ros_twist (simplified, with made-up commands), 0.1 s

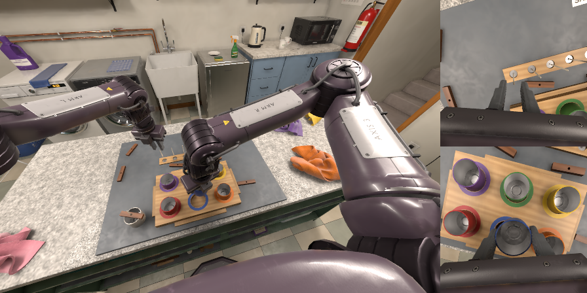R 403 -18 110, 24 9 -97, 34 -94 0, 54. L 631 126 116, 11 -4 -99, -34 -94 0, 24. Base. Camera 133 -20 599, 65 -18 -73, -26 -96 0

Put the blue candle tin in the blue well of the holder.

right_twist: {linear: {x: -0.027, y: 0.030, z: -0.094}, angular: {x: 0.00, y: 0.00, z: 0.00}}
right_gripper: {position: 0.044}
left_twist: {linear: {x: 0.000, y: 0.000, z: 0.000}, angular: {x: 0.00, y: 0.00, z: 0.00}}
left_gripper: {position: 0.024}
cmd_vel: {linear: {x: 0.000, y: 0.000}, angular: {z: 0.00}}
